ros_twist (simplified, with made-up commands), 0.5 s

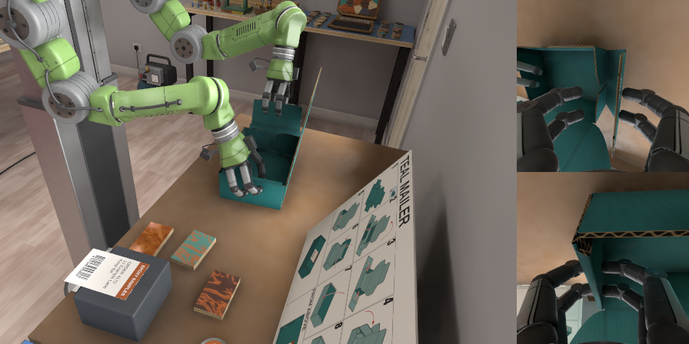R 502 -119 44, 48 3 -87, -8 100 -1, 4, tips 19 -15 132, 18 5 128, -18 5 126, -18 -15 134. L 463 133 124, 3 -33 -94, -8 94 -33, 51, tips 18 32 133, 18 -34 134, -18 -34 134, -18 31 133. Base. Camera 709 -793 593, -24 78 -58, 94 33 6

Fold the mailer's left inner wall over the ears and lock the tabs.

right_twist: {linear: {x: 0.000, y: 0.002, z: 0.000}, angular: {x: 0.00, y: 0.00, z: 0.00}}
right_gripper: {position: 0.000}
right_thumb: {thumb_x: 0.000, thumb_y: 0.000, thumb_z: 0.000}
right_index: {index_x: 0.000, index_y: 0.000, index_z: 0.000}
right_middle: {middle_x: 0.000, middle_y: 0.000, middle_z: 0.002}
right_ring: {ring_x: 0.000, ring_y: 0.000, ring_z: 0.000}
left_twist: {linear: {x: -0.005, y: 0.154, z: 0.015}, angular: {x: -0.13, y: -0.02, z: -0.01}}
left_gripper: {position: 0.053}
left_thumb: {thumb_x: 0.000, thumb_y: 0.000, thumb_z: 0.000}
left_index: {index_x: 0.000, index_y: 0.000, index_z: 0.000}
left_middle: {middle_x: 0.000, middle_y: 0.000, middle_z: 0.000}
left_ring: {ring_x: 0.000, ring_y: 0.004, ring_z: -0.002}
cmd_vel: {linear: {x: 0.000, y: 0.000}, angular: {z: 0.000}}
